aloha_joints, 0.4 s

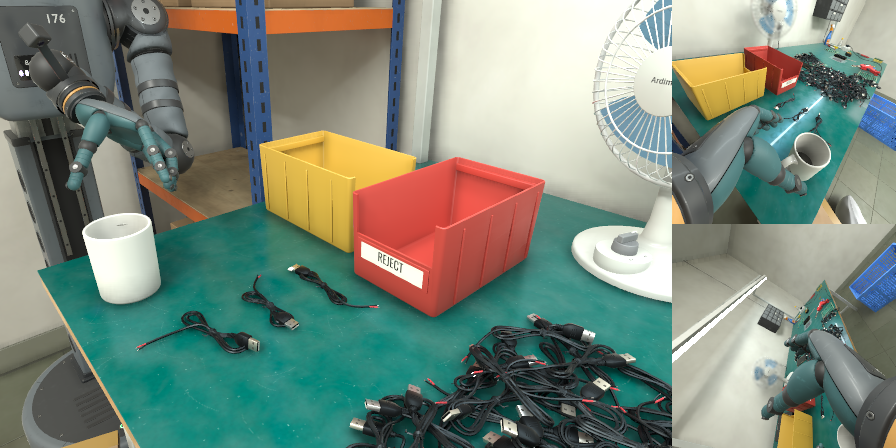R joints 48 55 -2 96 -75 55 -109, 503 -226 442, 17 98 12, 98 -17 -7, 96, tips 15 -12 123, 21 106 124, 4 106 125, -13 107 122, -28 104 102. L joints 28 -3 -56 124 -36 -116 109, 430 -13 133, 62 -37 -69, -51 -86 0, 96, tips 15 12 123, 21 -106 124, 4 -106 125, -13 -107 122, -27 -101 104. Torso joints 633. Camera 1070 -190 351, -68 60 -43, 66 75 0
[0.481, -0.048, -0.976, 2.162, -0.627, -2.019, 1.905, 1.00, 0.015, 0.012, 0.123, 0.021, -0.106, 0.124, 0.004, -0.106, 0.125, -0.013, -0.107, 0.122, -0.027, -0.101, 0.104, 0.839, 0.958, -0.032, 1.676, -1.317, 0.951, -1.897, 1.00, 0.015, -0.012, 0.123, 0.021, 0.106, 0.124, 0.004, 0.106, 0.125, -0.013, 0.107, 0.122, -0.028, 0.104, 0.102, 0.633]

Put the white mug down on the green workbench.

[0.458, -0.067, -0.960, 2.187, -0.664, -2.015, 1.857, 1.00, 0.016, 0.013, 0.123, 0.021, -0.107, 0.124, 0.004, -0.106, 0.125, -0.013, -0.107, 0.122, -0.028, -0.104, 0.102, 0.843, 0.958, -0.034, 1.675, -1.318, 0.952, -1.894, 1.00, 0.015, -0.012, 0.123, 0.021, 0.106, 0.124, 0.004, 0.106, 0.125, -0.013, 0.107, 0.122, -0.028, 0.104, 0.102, 0.632]
